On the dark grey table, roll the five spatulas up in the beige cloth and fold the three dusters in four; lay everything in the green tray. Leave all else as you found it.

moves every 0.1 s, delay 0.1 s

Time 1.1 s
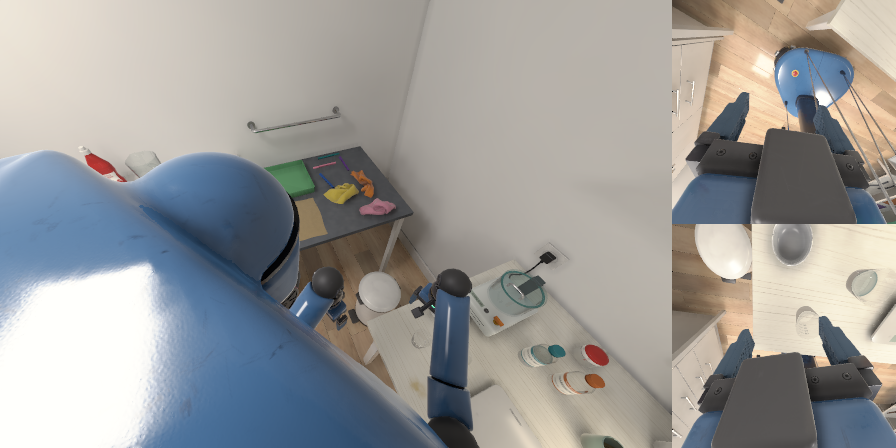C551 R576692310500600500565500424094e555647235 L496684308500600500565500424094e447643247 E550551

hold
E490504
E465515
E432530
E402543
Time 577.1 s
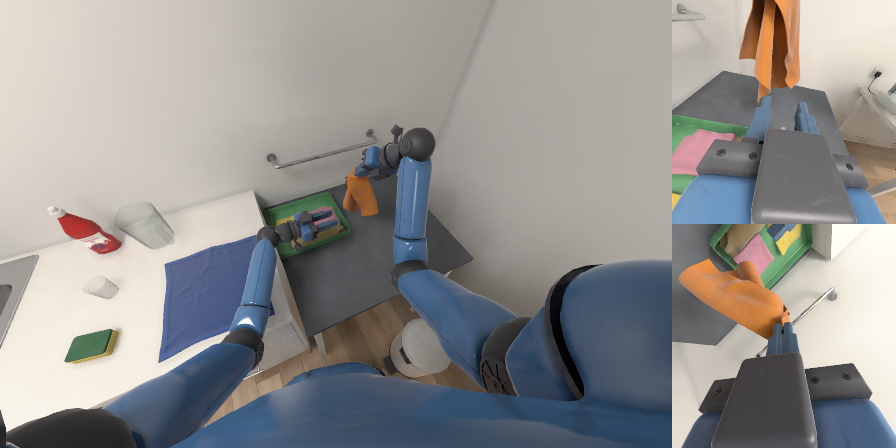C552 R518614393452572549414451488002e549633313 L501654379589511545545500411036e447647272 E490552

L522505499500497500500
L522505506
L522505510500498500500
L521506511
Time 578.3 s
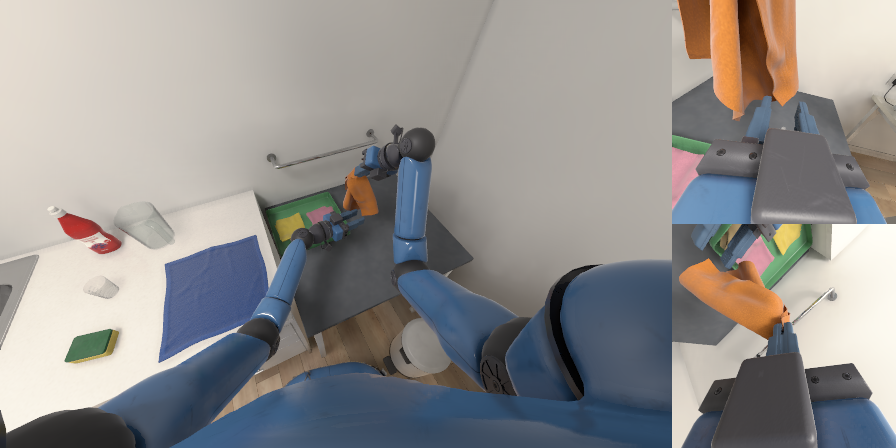C552 R518614393452572549414451488002e549633313 L524660386585511551551500414036e456643279 E490552

L509501506
L508500505
L507500503
L505500502
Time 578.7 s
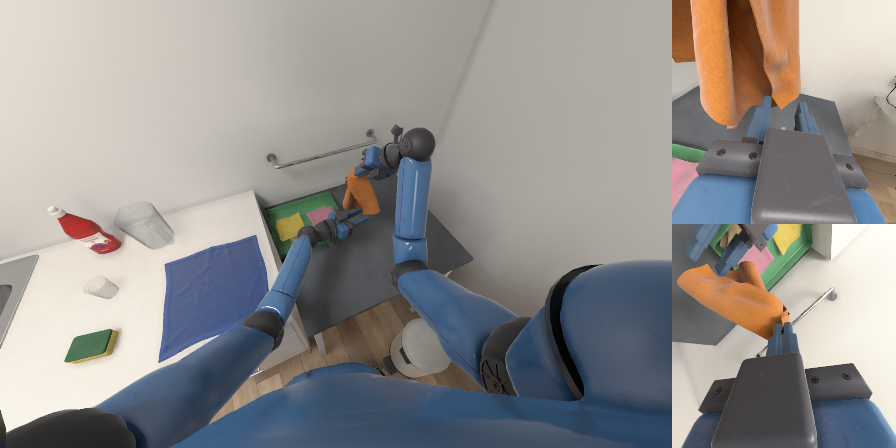C552 R518614393452572549414451488002e549633313 L529660388585511551551500414036e458641282 E490552

L503500502
hold
hold
hold
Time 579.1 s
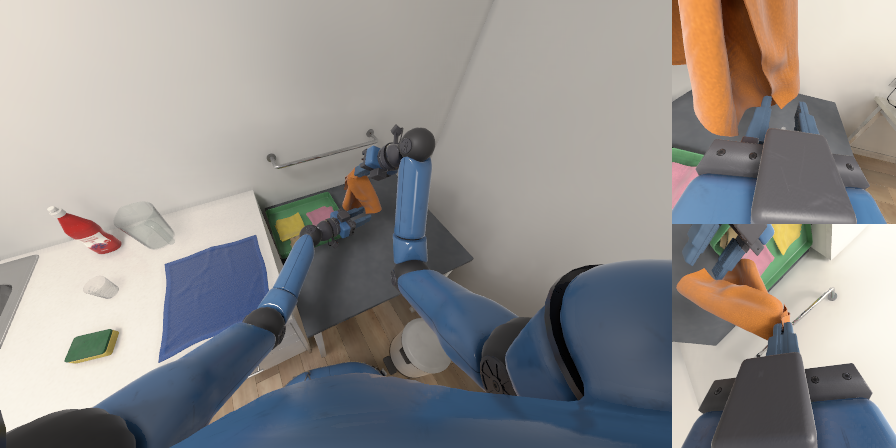C552 R518614393451572549414451488002e549633313 L530660389585511551551500414036e459640283 E490552

hold
hold
hold
hold
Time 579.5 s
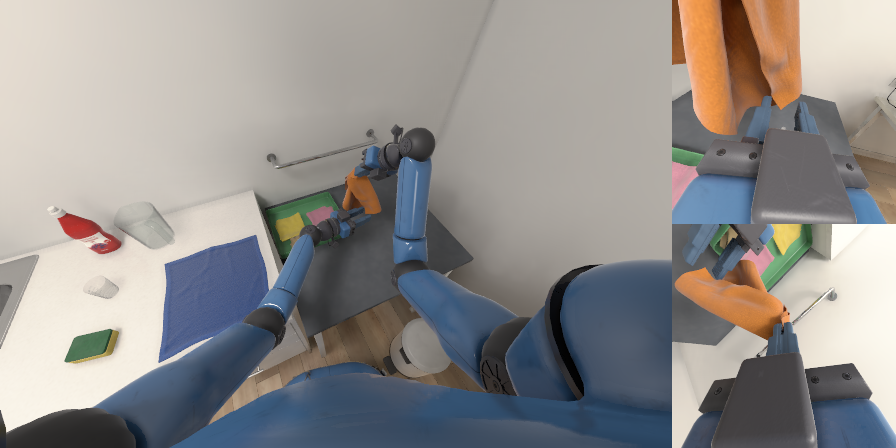C552 R518614393451572549414451488002e549633313 L530660389585511551551500414036e459640283 E490552

L499500500500500500514
L498500501
hold
hold
L500500500
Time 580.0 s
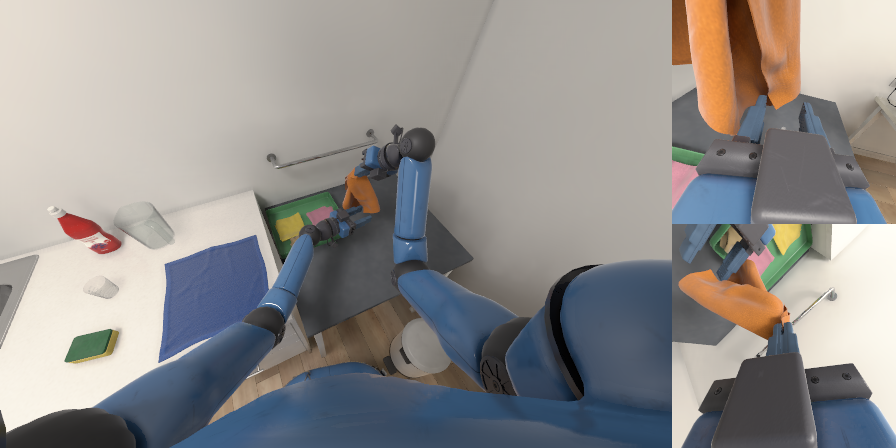C552 R518614393451572549414451488002e549633313 L530660390585511551551500414050e459640284 E490552

hold
hold
hold
hold
hold
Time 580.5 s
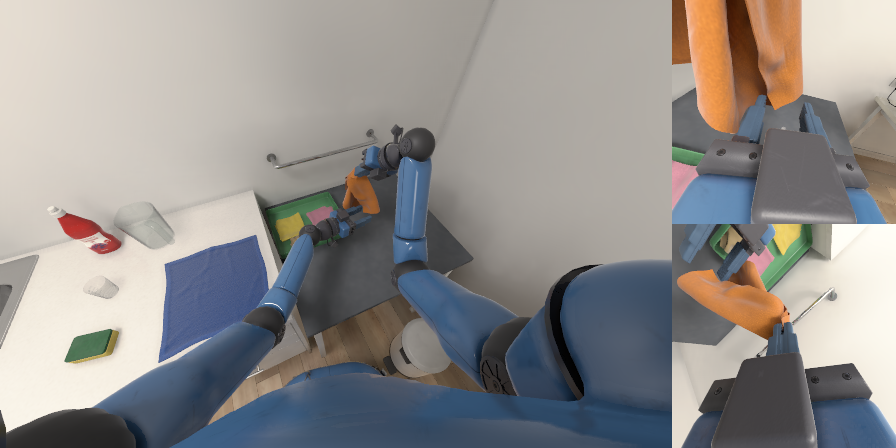C552 R518614393451572549414451488002e549633313 L530660390585511551551500414050e459640284 E490552

hold
hold
L498500498
L496499497
L493498495
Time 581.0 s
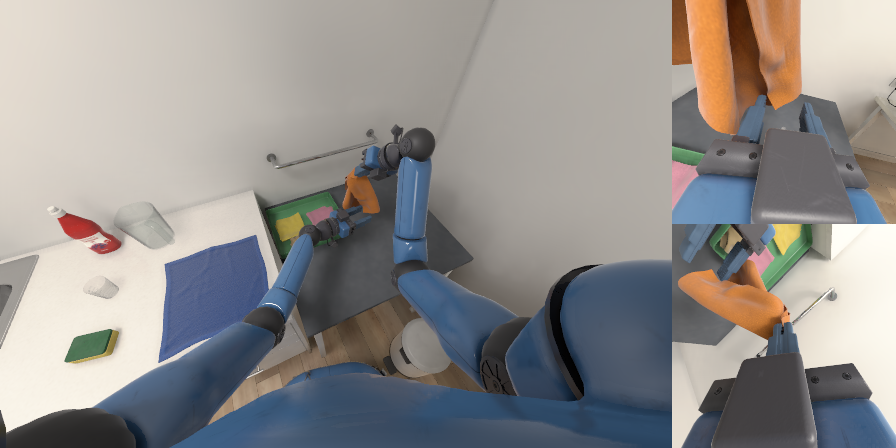C552 R518614393451572549414451488002e549633313 L529661389585511551551500414050e459640283 E490552

L492498495501500500500
L492499495
L492499495
L494499496
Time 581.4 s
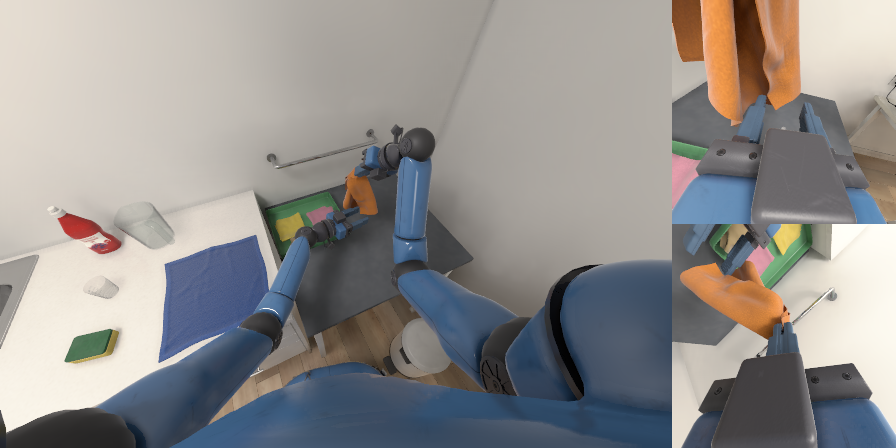C552 R518614393451572549414451488002e549633313 L526660387585510551551500414050e457642281 E490552

L496499498
L498499499
hold
L500500499
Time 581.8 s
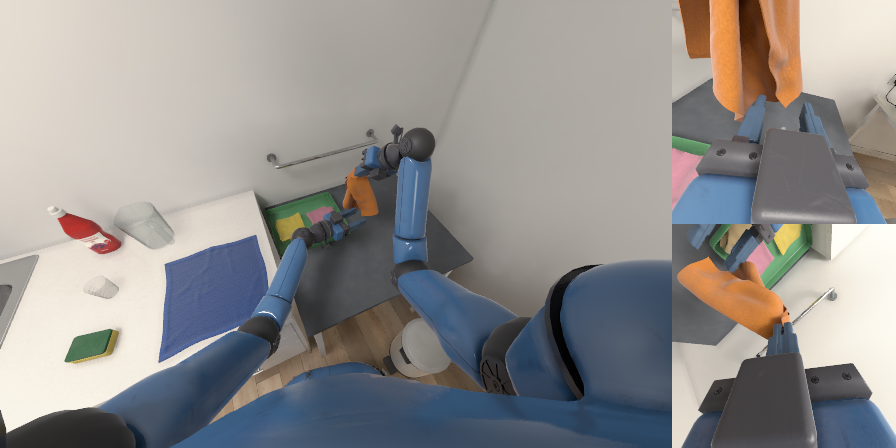C552 R518614393451572549414451488002e549633313 L524660386585510551551500414050e456643279 E490552

hold
hold
hold
hold
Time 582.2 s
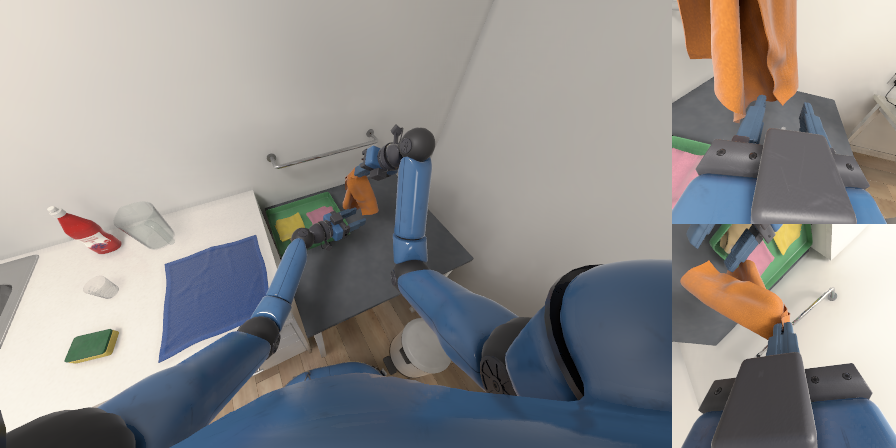C552 R518614393451572549414451488002e549633313 L524660386585510551551500414050e456643279 E490552

hold
hold
hold
hold
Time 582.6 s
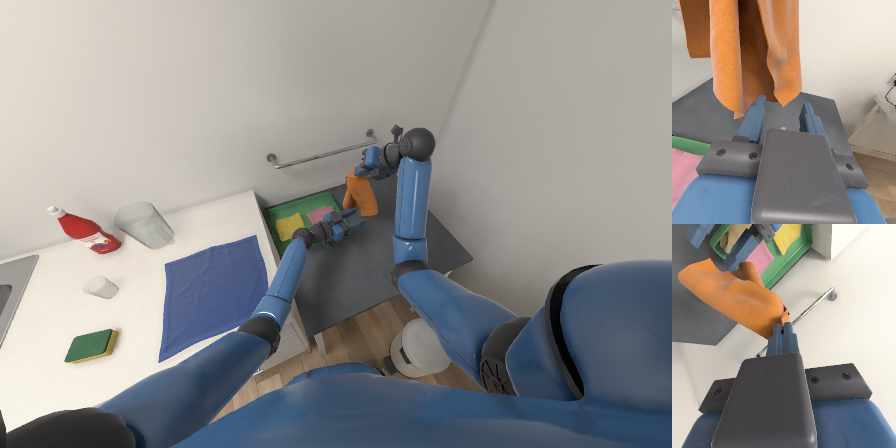C552 R518614393451572549414451488002e549633313 L524660386585510551551500414050e456643279 E490552

hold
hold
hold
hold
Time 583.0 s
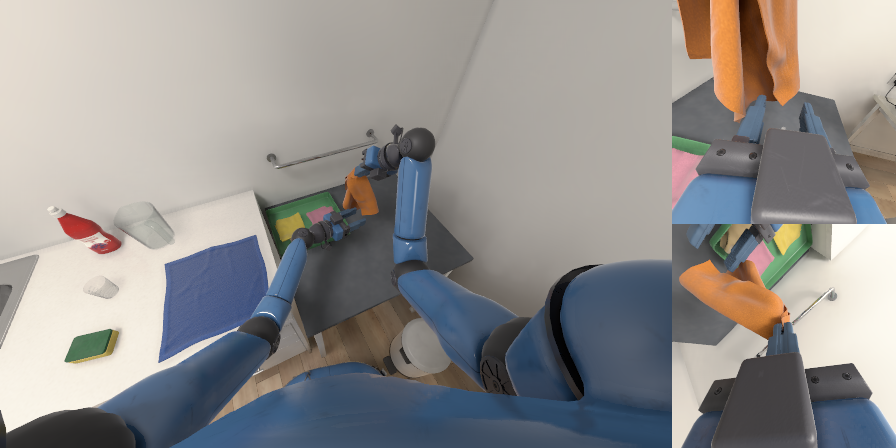C552 R518614393451572549414451488002e549633313 L524660386585510551551500414050e456643279 E490552

hold
L502499501
L505499503
L507500504
L508501505
L508501505
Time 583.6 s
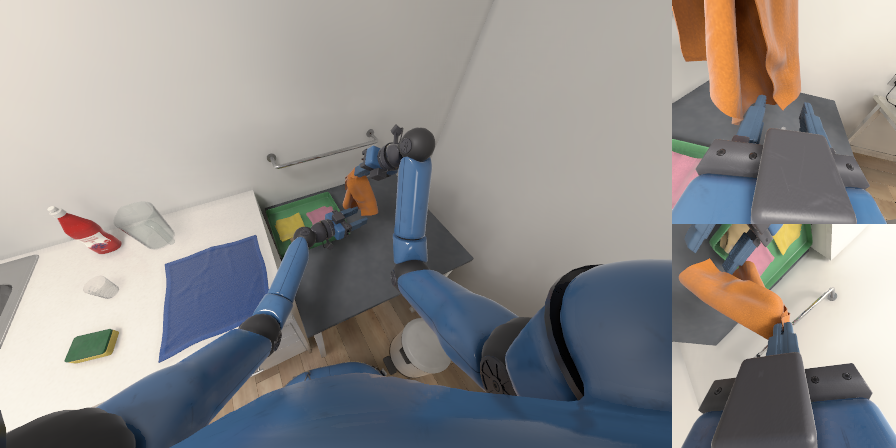C552 R518614393452572549414451488002e549633313 L526660387585510551551500414050e457642281 E490552

L507500504500499500500
L506500504
L506500503
L504500502
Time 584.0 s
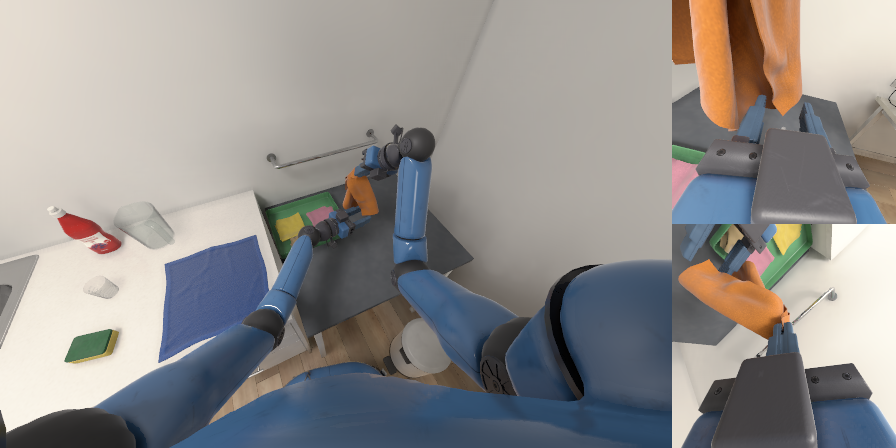C552 R518614393451572549414451488002e549633313 L529660389585510552552500415050e459640283 E490552

L502500501
L501500501
hold
hold
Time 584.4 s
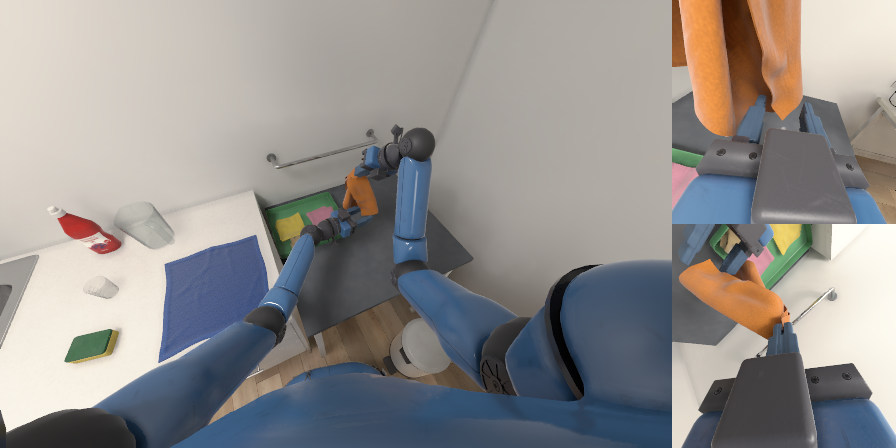C552 R518614393451572549414451488002e549633313 L530660390585510552552500415050e459639284 E490552

hold
hold
L500500499500500500496
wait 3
L500500500500500500496
hold
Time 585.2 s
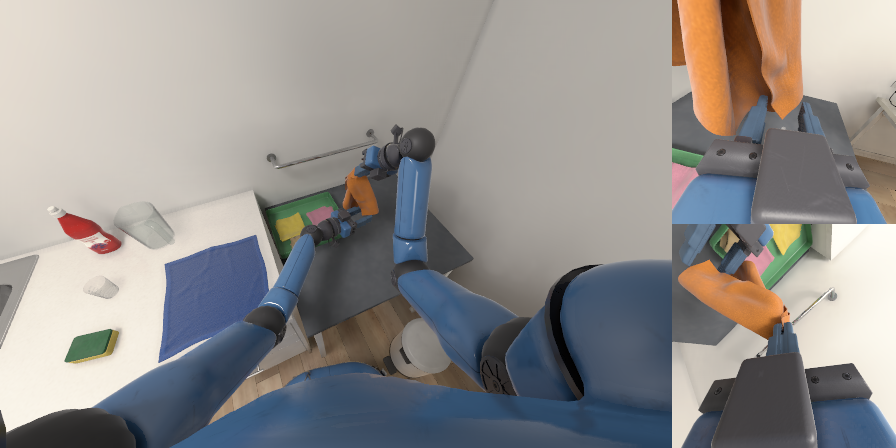C552 R518614393451572549414451488002e549633313 L530660390585510552552500415042e459640284 E490552

L500499500500500500496
hold
L500499500500500500496
hold
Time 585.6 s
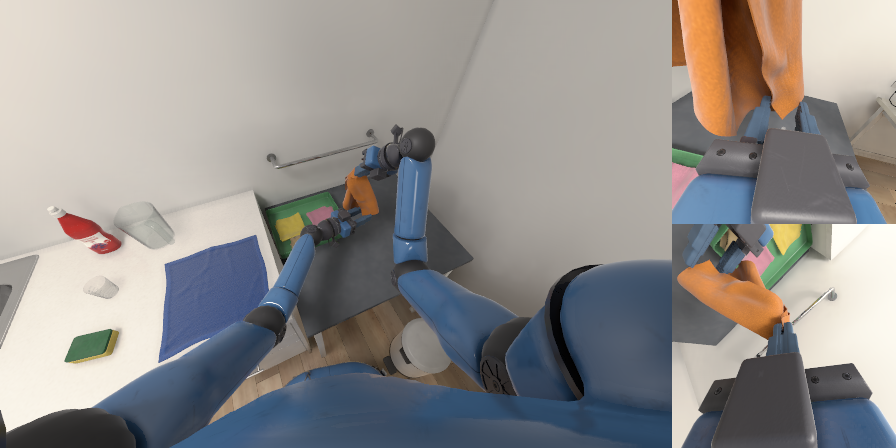C552 R518614393451572549414451488002e549633313 L530660390585510552552500415034e459639284 E490552

L500500500500500500496
hold
L500499499500500500496
hold
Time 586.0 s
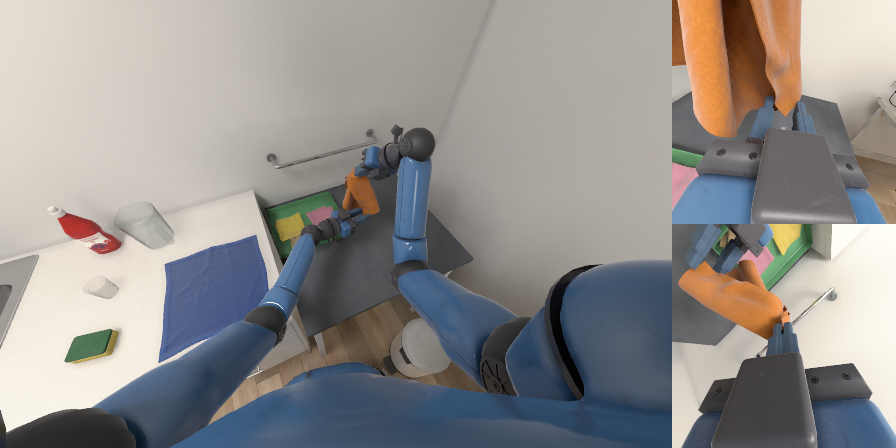C552 R518614393451572549414451488002e549633313 L530660390585510552552500415026e459639284 E490552

L500500500500500500496
hold
L500500500500500500496
hold
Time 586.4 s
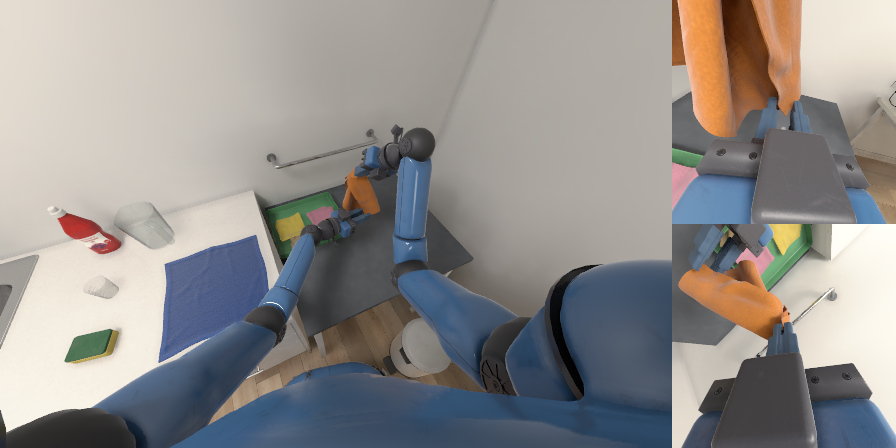C552 R518614393451572549414451488002e549633313 L531660390585510552552500415018e459639284 E490552

L500499499500500500496
hold
L500500500500500500496
hold
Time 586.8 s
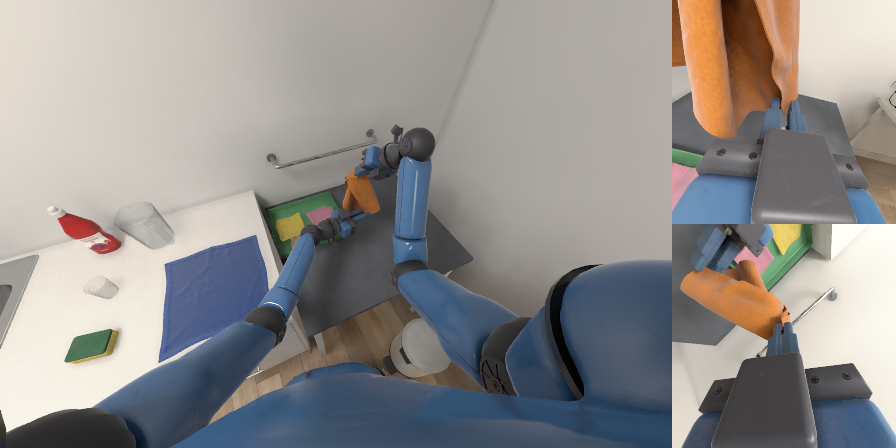C552 R518614393451572549414451488002e549633313 L531660390585510552552500415010e459640284 E490552

L499500500500500500497
hold
L500499500500500500497
hold
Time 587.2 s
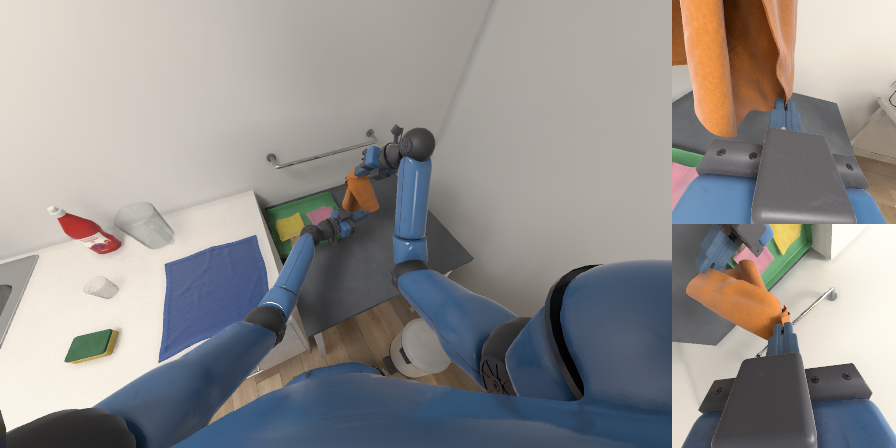C552 R518614393451572549414451488002e549633313 L530661390585510552552500415002e459639284 E490552

hold
L500500499
hold
L500500500500500500505
hold
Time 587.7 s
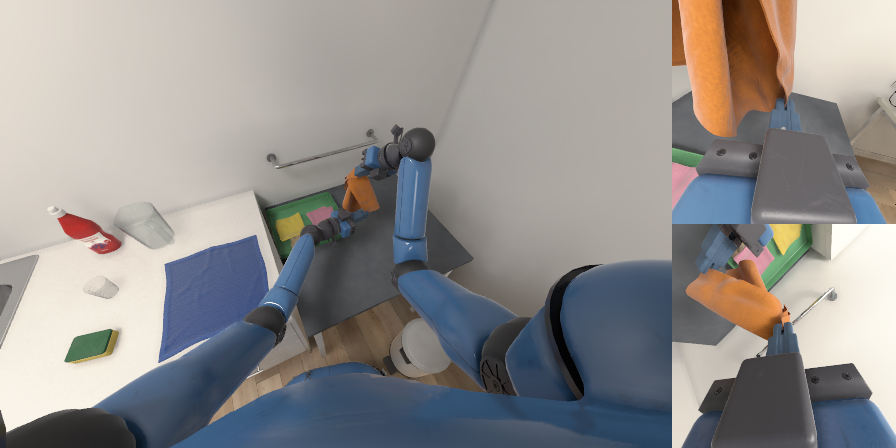C552 R518614393451572549414451488002e549633313 L530660390585510552552500415002e459640284 E490552

hold
hold
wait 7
R504500501498501502500 L499497499499500500500
R509500504495503504500 L498494499498499500500
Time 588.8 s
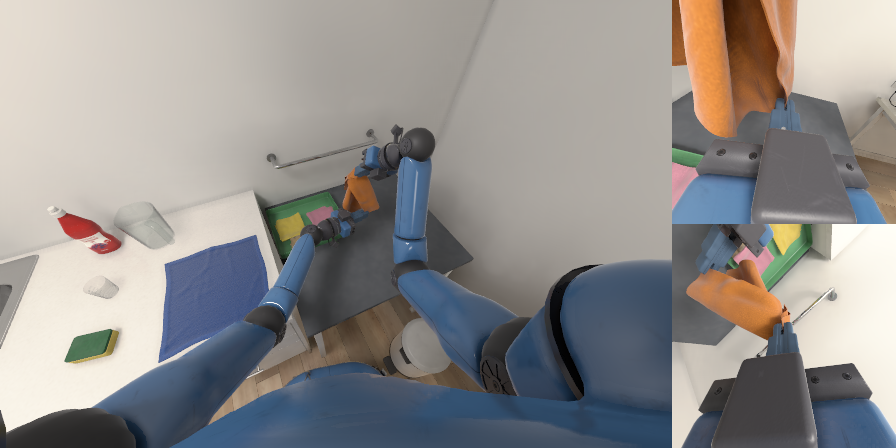C552 R518614393451572549414451488002e549633313 L530661390585510552552500415002e459639284 E490552

R515501507493506505500 L497492499496498500500
R520501508491507506500 L496491499495498500500
R521501509490507507500 L495489499495498500500
R521501510490508508500 L495489499495498500500
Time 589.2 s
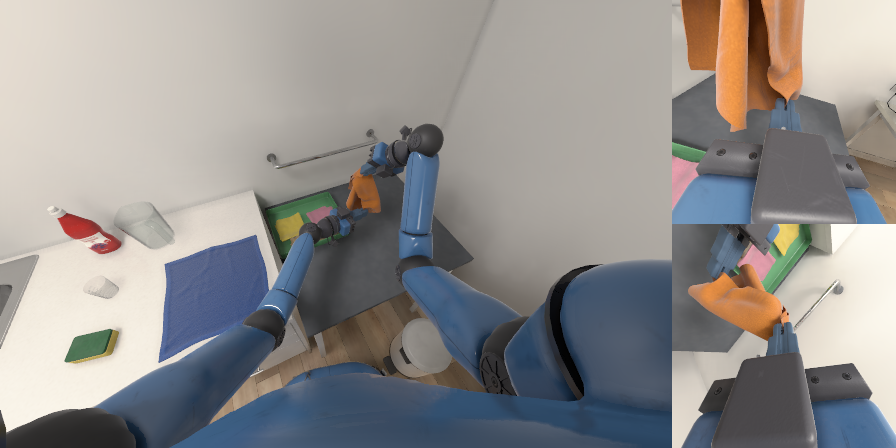C552 R524615395450573545417444500002e553631315 L529657390584513553554495416002e459641282 E490552

R521501510490508507500 L495489499494498500500
R521501509491508507500 L495490499494498500500
R520501509491508507500 L495489498495498501500
R520501508490508507500 L495489498495497501500
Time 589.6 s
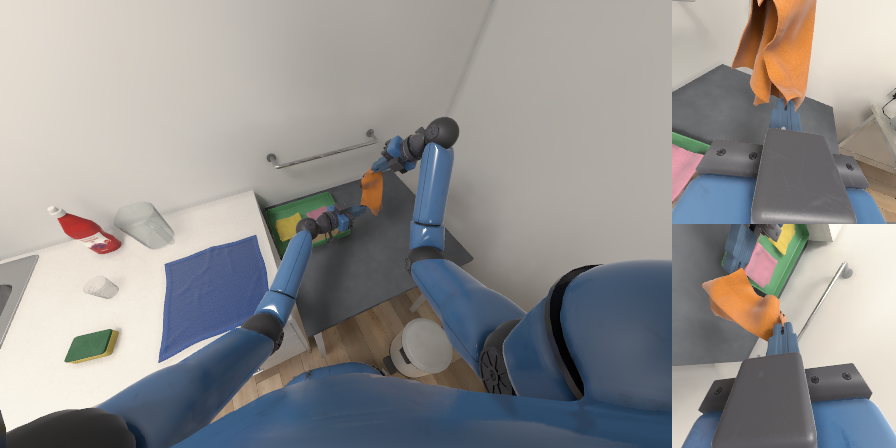C552 R534616400446574540426436518002e559628319 L527653390582518554557488418002e458642280 E490552

R517503506490508508500 L495488500493497500500
R514505503490508508500 L496487500492497500500
R512506501490508507500 L496486501492496500500
R511506500489507507500 L496486500493496501500
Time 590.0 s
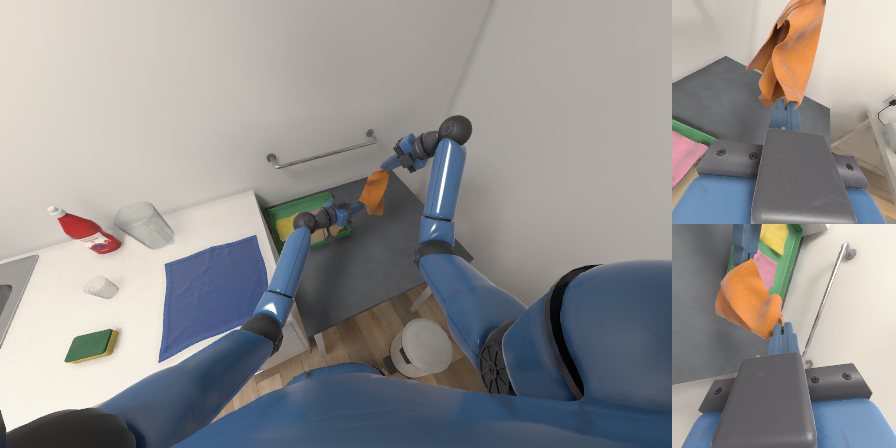C552 R541617403442573536437432537002e564625321 L524647389579524556560481423002e457642280 E490552

R512505500489508508500 L496486500492497501500
R512505500490508508500 L496486501492497500500
R511506501490508507500 L495486501492496500500
R511506501490508507500 L495487500492496501500
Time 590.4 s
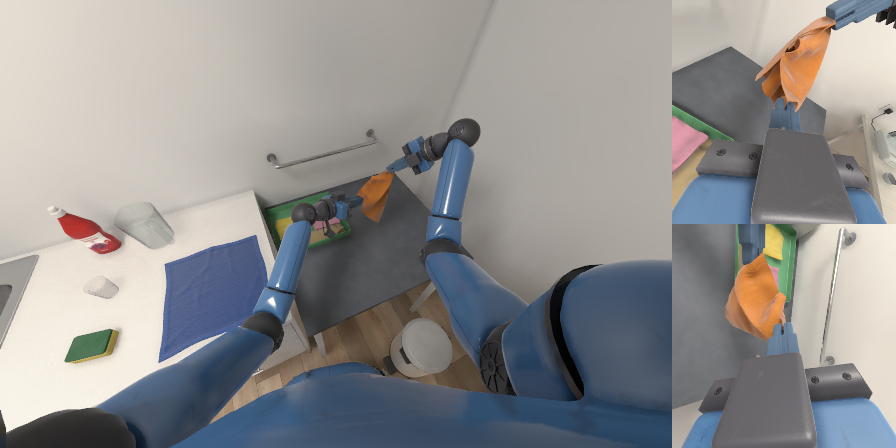C552 R547620403437571531450433555002e568624321 L523641390576532557565473429002e458641281 E490552

R511506500490508508500 L496486500492497501500
R511506500489508508500 L496486500492497500500
R511506501489508508500 L496486500492496500500
R511506500490508507500 L496486500492496501500
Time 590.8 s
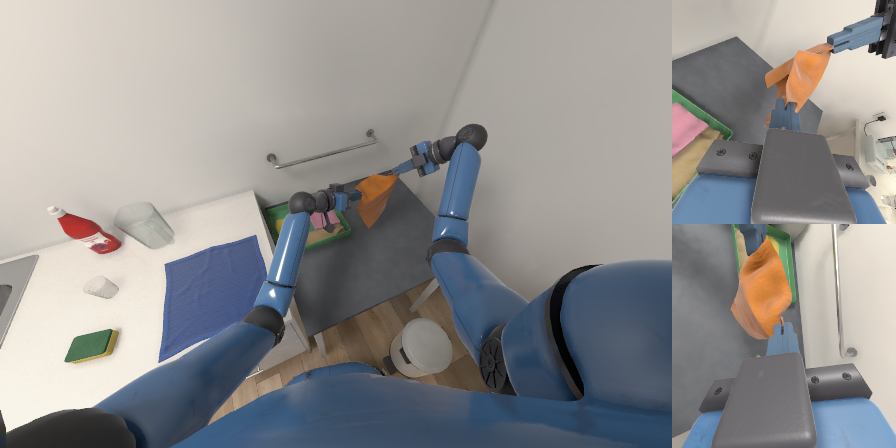C552 R551623403433568528466438571002e571623321 L521636390573540556569465436002e459640284 E490552

R507507498490508507500 L496486501492497501500
R502509497490508508500 L497487501492497500500
R498511496490508508500 L497488501493497500500
R494512494490508508500 L497488501493497501500
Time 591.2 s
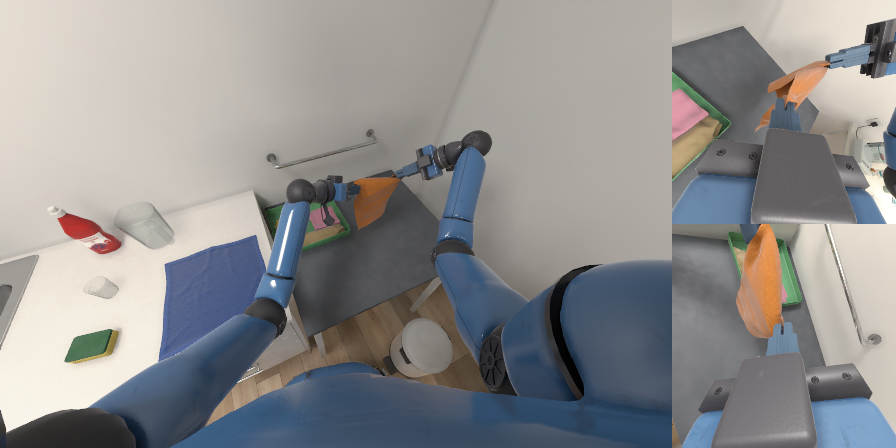C552 R554626403428564526482447583002e574623319 L519630390569547555572458445002e460637288 E490552

R493512493489508507500 L497488502493497501500
R494512493489507507500 L498487501493497500500
R494512494490507508500 L498488501493497500500
R494512494490508508500 L498488501493497501500
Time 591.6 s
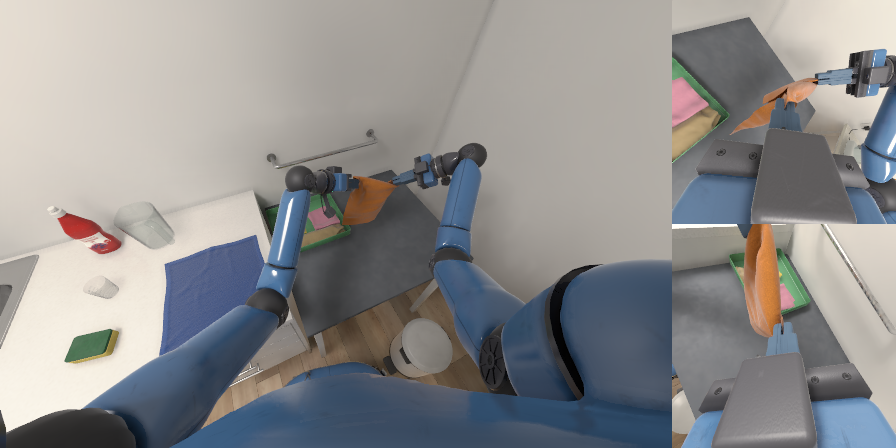C552 R552632400424560524498460592002e573627316 L518624391566553553575453453002e461633293 E490552

R494512494489508508500 L498487502493497501500
R494512494490508508500 L498488502493496501500
R494512494490508508500 L498488501493496500500
R494512493489508507500 L498487501493497500500
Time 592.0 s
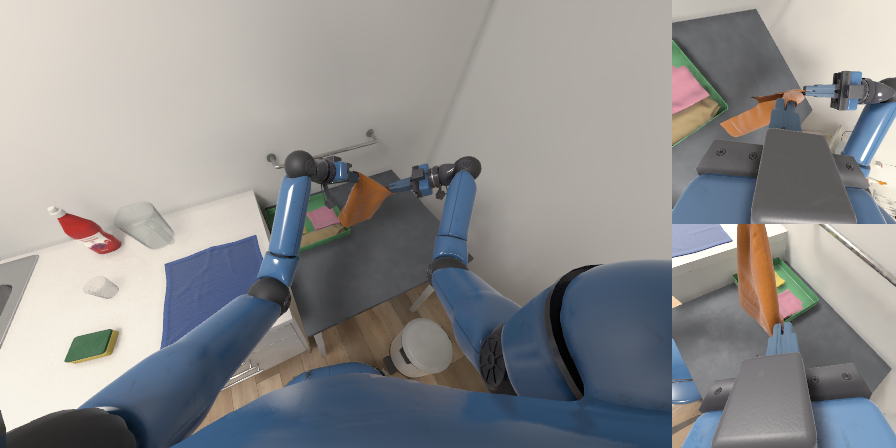C552 R549637398420554525514476596002e572632311 L517619392563560550578450462002e462628298 E490552

R494512494489508507500 L498487501493497501500
R494513494490507507500 L498488501493497501500
R495510495492506506500 L498490501495498500500
R497507496494504504500 L498492501497498500500
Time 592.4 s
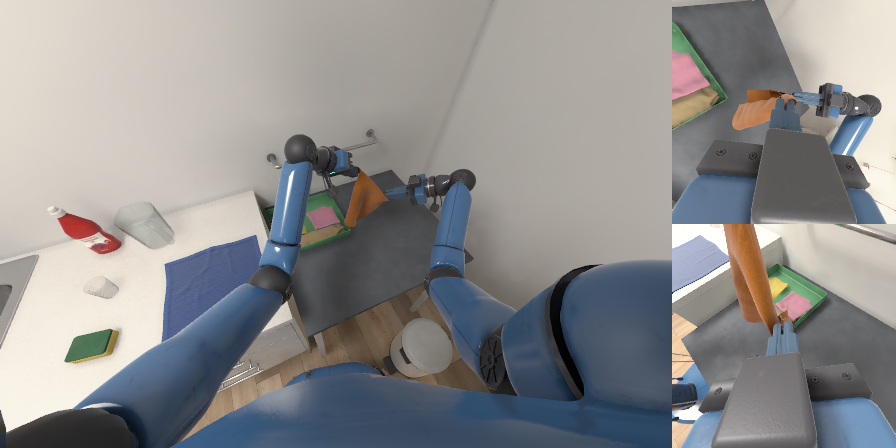C552 R547643395417549526527494596002e570636307 L516614392560565546580447472002e464622303 E490552

R499504498497502502500
hold
L499498500500500499500
hold
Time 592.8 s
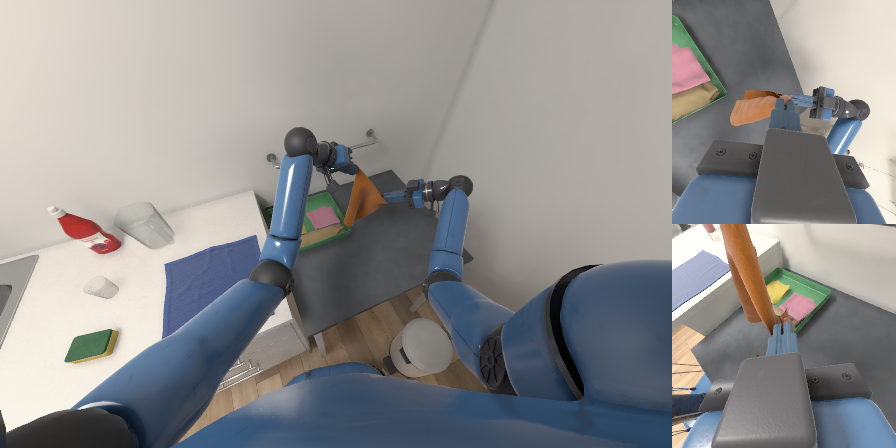C552 R545645394416546527531501595002e570637305 L516612393559567544580446474002e464621304 E490552

hold
hold
hold
hold
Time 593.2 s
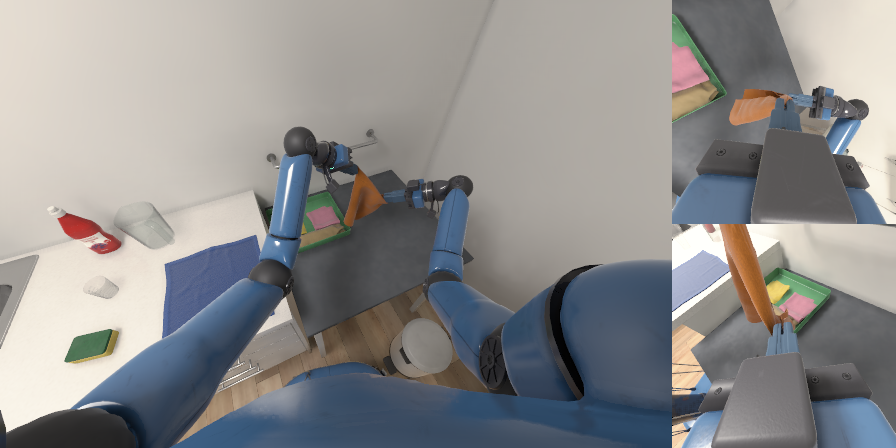C552 R545645394416546527531501595002e570637305 L516612393560567544580445475002e464620305 E490552

hold
hold
hold
hold
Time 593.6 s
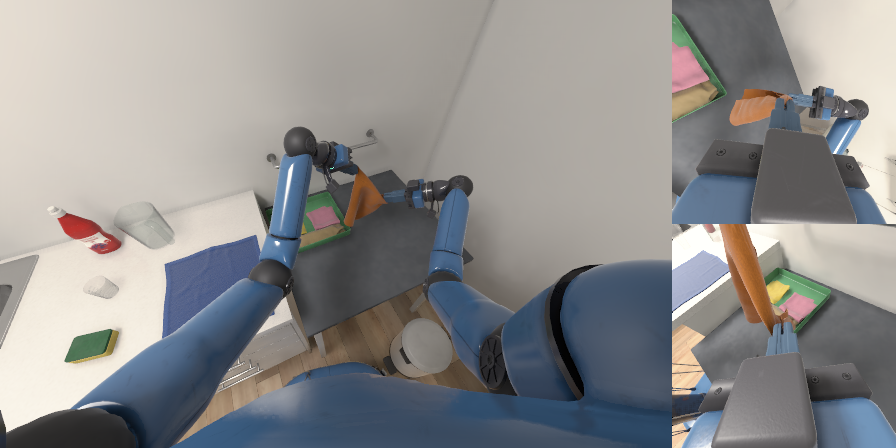C552 R545645394415546527531501595002e570637305 L516612393560567544580445475002e464620305 E490552

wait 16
R500500500500500500500
hold
hold
R501500499
R501500499500500499538
hold
hold
hold
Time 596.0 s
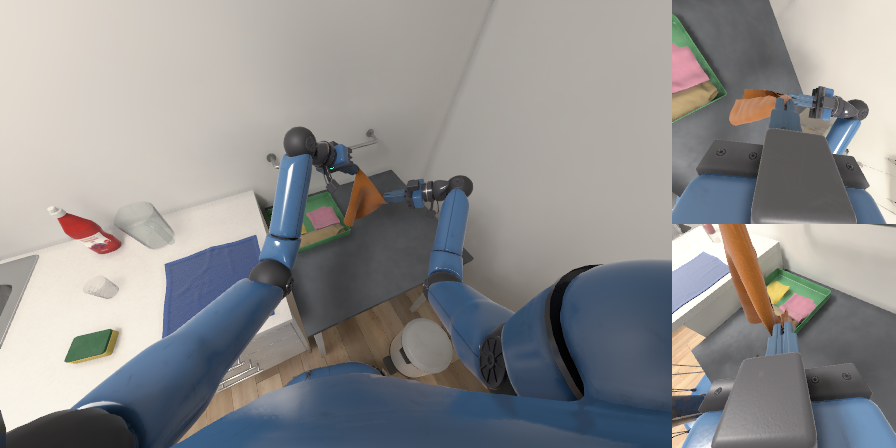C552 R545644394416546527531501595009e569637305 L516612393560567544580445475002e464620305 E490552

hold
hold
hold
hold
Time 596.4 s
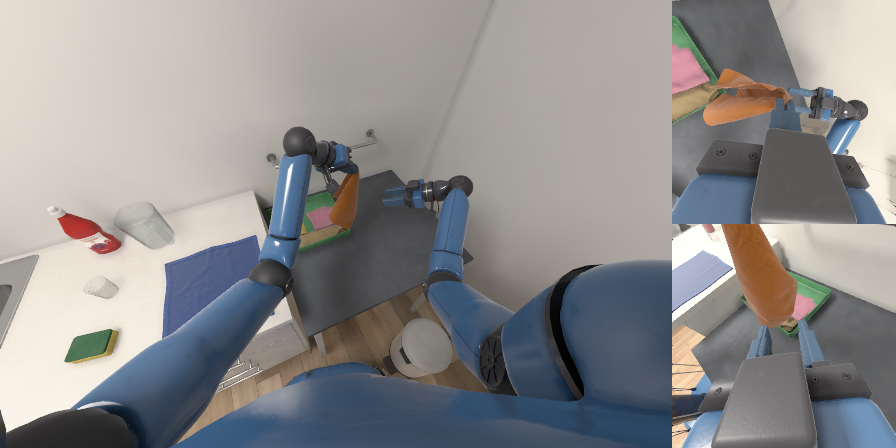C552 R546645394416546527531501595040e570637305 L516612393560567544580445474002e464620305 E490552

hold
R502498499
R506497498 L500500500
R511495497
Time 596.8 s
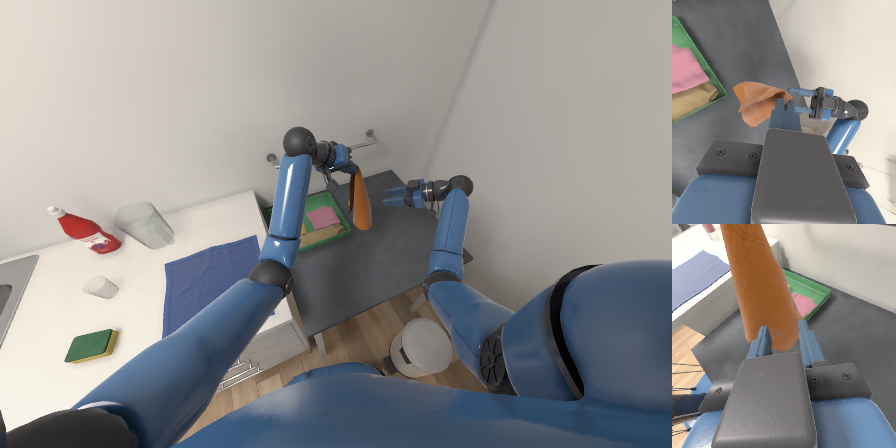C552 R546644394416546527531501595040e570637305 L516612393560567544580445474002e464621304 E490552

R514492495
R513496495501500501500
R511503496502500503500
R509509496502500505500
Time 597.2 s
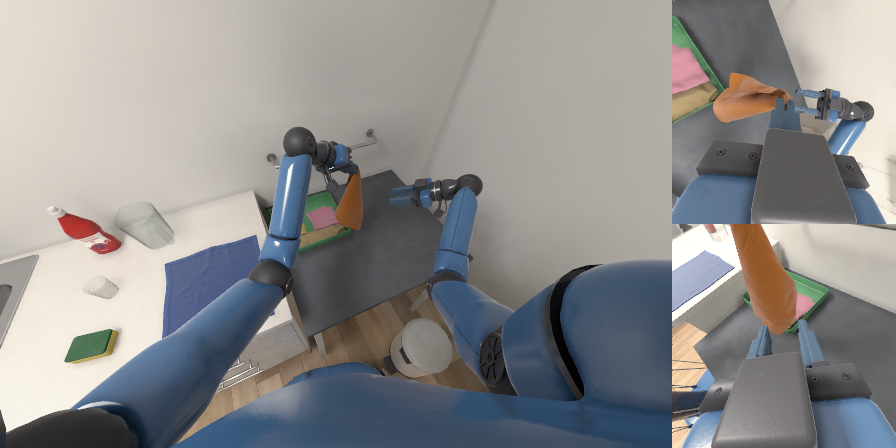C552 R551642392415546528531500595040e572637305 L516612393560567544580445474002e464620304 E490552

R506512497502500507500
R506515497502500507500
R506515497503500507500
R506515497503500507500
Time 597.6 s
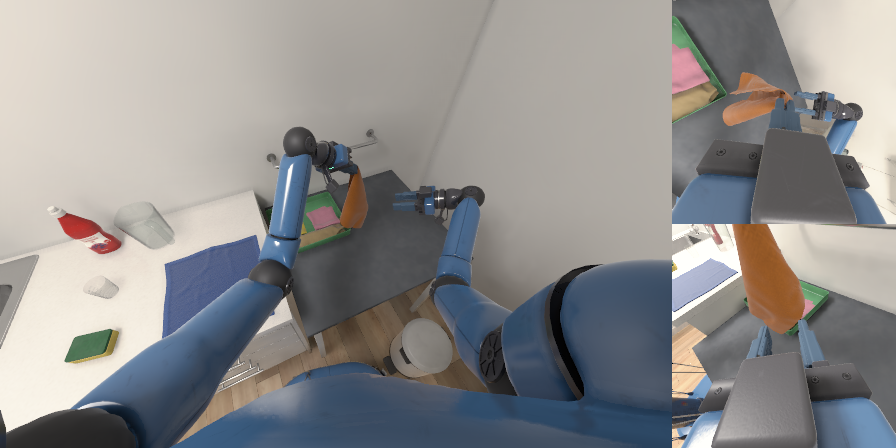C552 R555648391412537529531500595040e574638302 L516612393560567544580445474002e464620304 E490552

R506515496502500507500
R506514496502500507500
R506514497503500507500
R505512498502500506500
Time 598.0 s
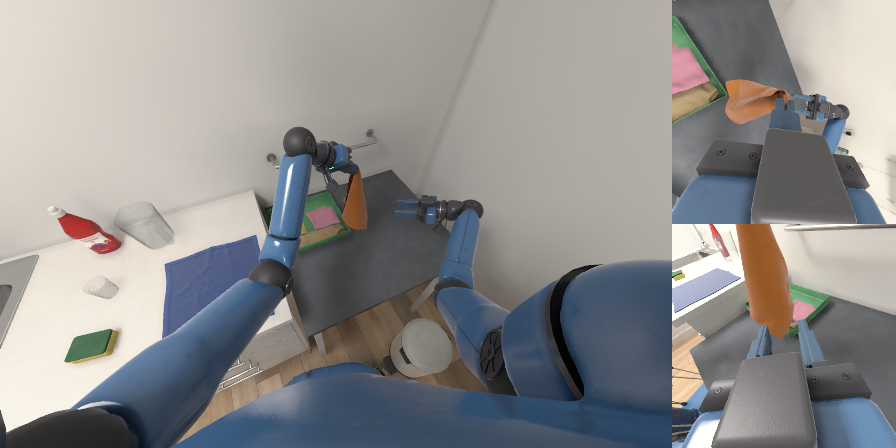C552 R557654389408526530531500595040e575639300 L516612393560567544580445474002e464620305 E490552

R504509498501500505500
R503505498
hold
hold
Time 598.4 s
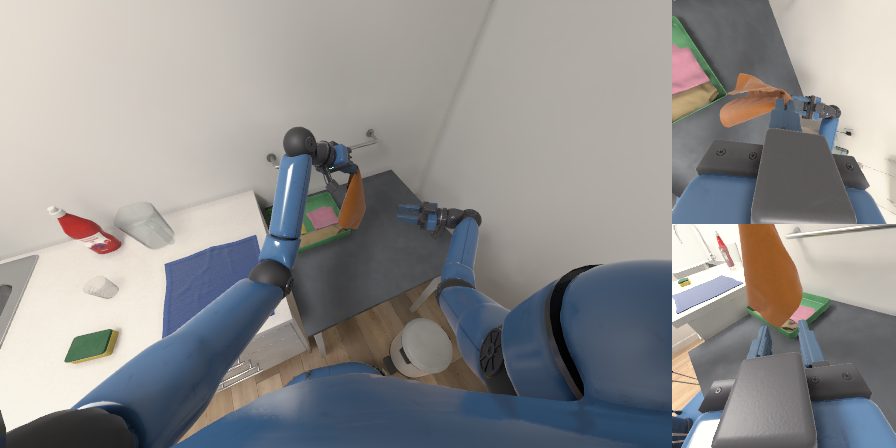C552 R559658389406518531531500595040e577638301 L516612393560567544580445474002e464620304 E490552

R499500500
hold
hold
hold
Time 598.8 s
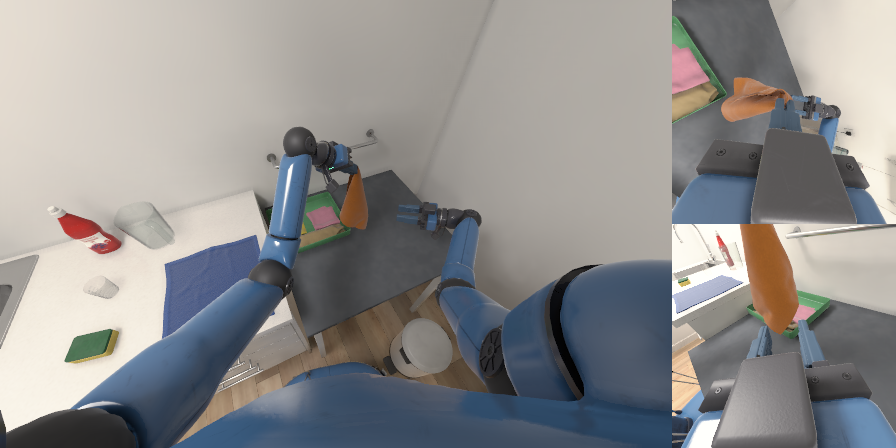C552 R559659389407518530531500595040e577638301 L516612393560567544580445474002e464620305 E490552

hold
hold
hold
hold
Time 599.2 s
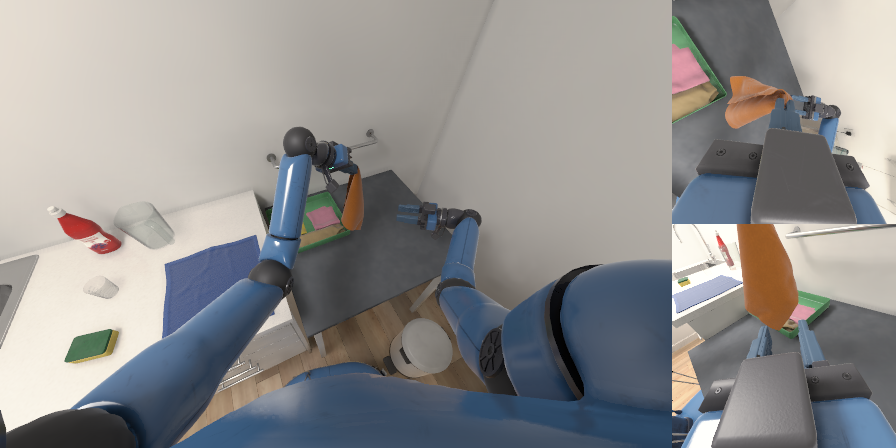C552 R559659389407518530531500595040e577638301 L516612393560567544580445474002e464620304 E490552

hold
hold
hold
hold
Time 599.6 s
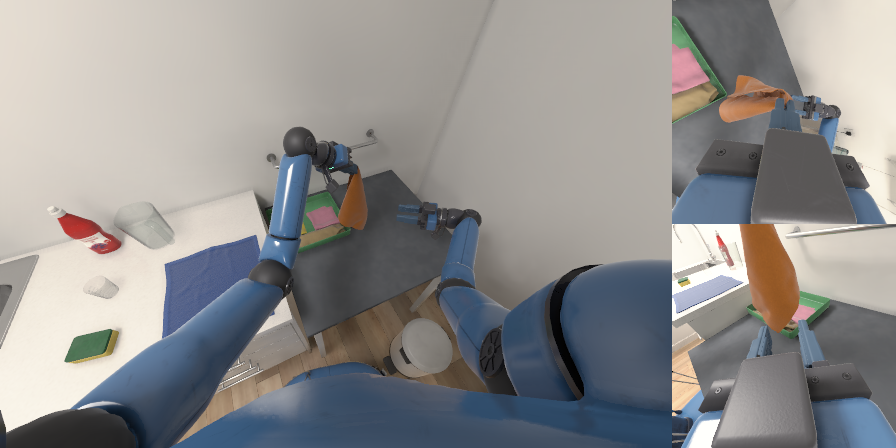C552 R559659389407518530531500595040e577638301 L516612393560567544580445474002e464620304 E490552

hold
hold
hold
hold
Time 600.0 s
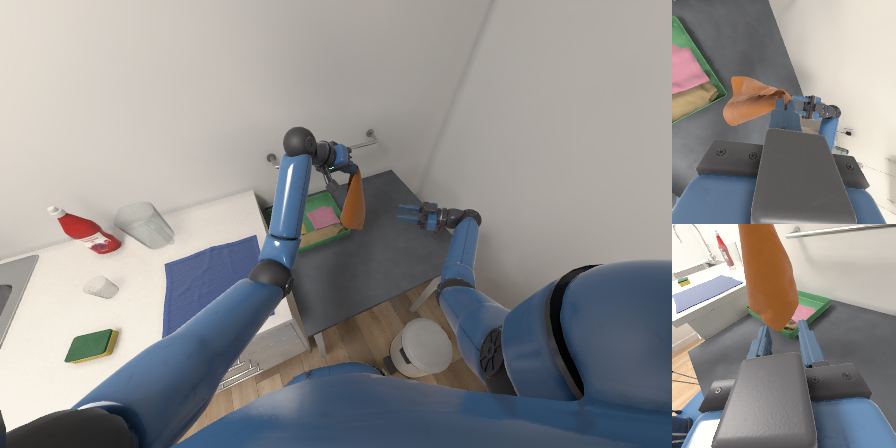C552 R559659389407518530531500595040e577638301 L516612393560567544580445474002e464620305 E490552

hold
hold
hold
hold
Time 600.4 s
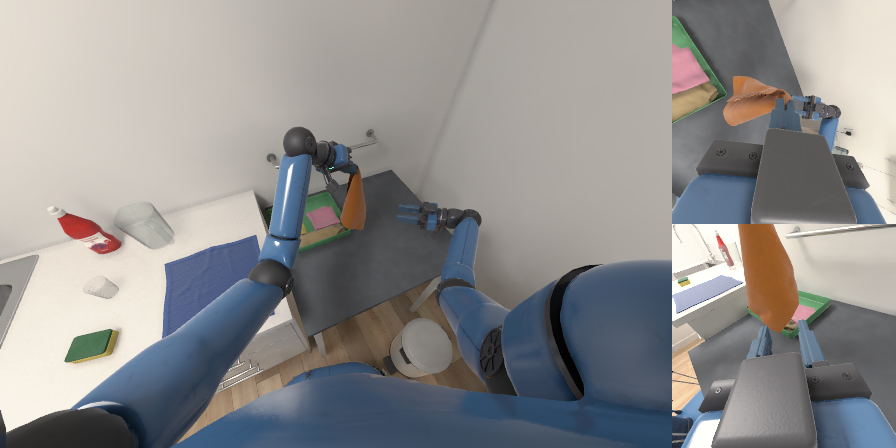C552 R559659389407518530531500595040e577638301 L516612393560567544580445474002e464620304 E490552

hold
hold
hold
hold
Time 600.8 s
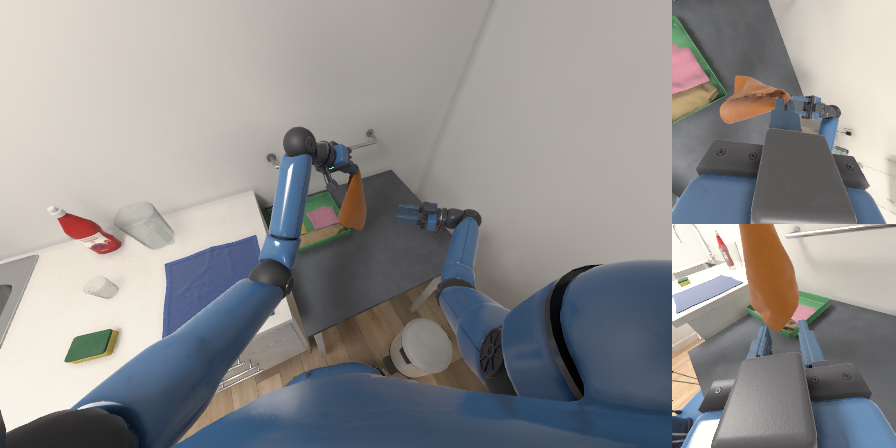C552 R559659389407518530531500595040e577638301 L516612393560567544580445474002e464620304 E490552

hold
hold
hold
hold
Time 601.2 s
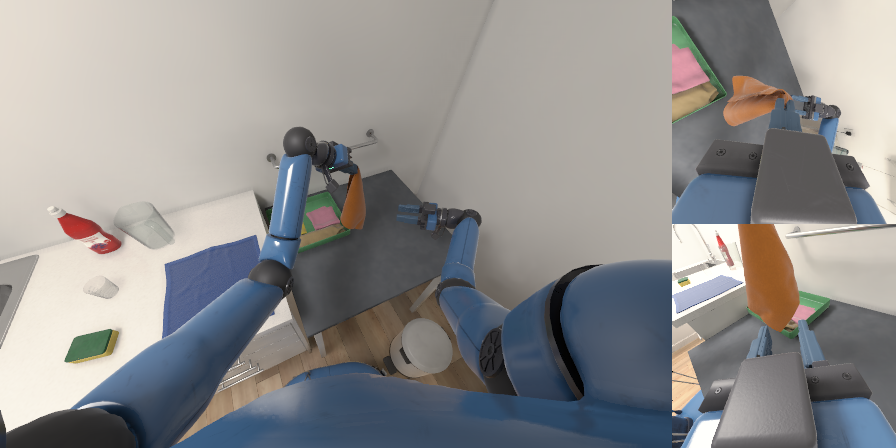C552 R559659389407518530531500595040e577638301 L516612393560567544580445474002e464620304 E490552

hold
hold
hold
hold
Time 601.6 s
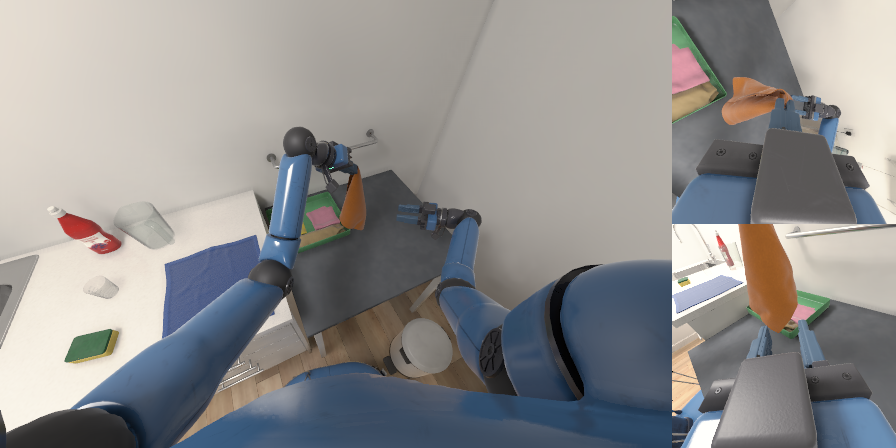C552 R559659389407518530531500595040e577638301 L516612393560567544580445474002e464620304 E490552

hold
hold
hold
hold
